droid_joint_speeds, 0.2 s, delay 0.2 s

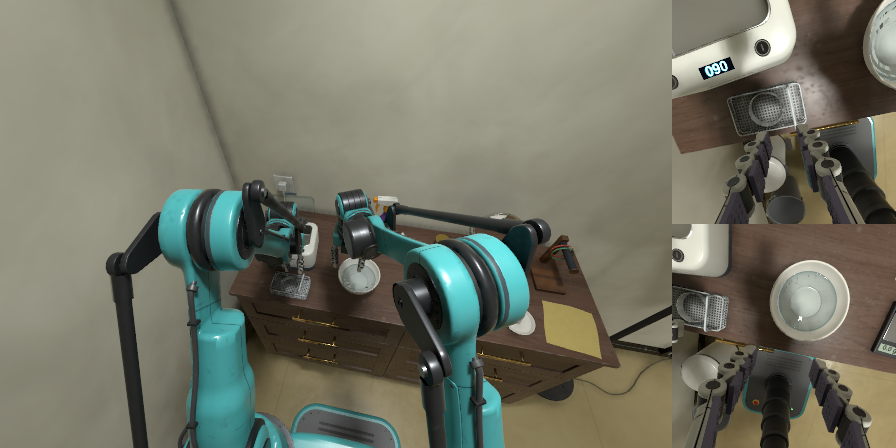R joints -27 37 131 0 90 27, 533 74 221, 0 0 -100, 0 -100 0, 60. L joints 8 38 147 0 90 -8, 526 249 160, 0 1 -100, 0 -100 -1, 30. Torso joints 264. Camera 52 16 968, 64 13 -76, 19 -98 0

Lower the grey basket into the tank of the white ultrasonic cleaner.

[0.00, 0.00, 0.00, 0.00, 0.00, 0.00, 0.48, -0.01, 0.07, 0.06, 0.00, 0.00, 0.01, 0.74, 0.000]
